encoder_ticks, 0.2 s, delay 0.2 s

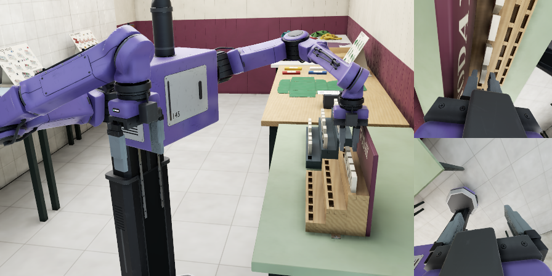R joints 79 99 131 125 -10 -149 91, 328 -408 330, 0 0 -100, 0 -100 0, 94. L joints 109 47 66 93 -49 -95 4, 545 243 172, 1 0 -100, -92 -40 -1, 26. Torso joints 741. Base. Camera 908 -958 648, -56 75 -34, 81 58 -4
2942,3176,3540,3465,1938,355,3081,94,3293,2588,2794,3110,1489,967,2093,26,741,0,0,2048

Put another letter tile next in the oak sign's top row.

2940,3174,3543,3463,1941,352,3085,94,3371,2782,2767,3270,1486,898,2098,26,741,0,0,2048
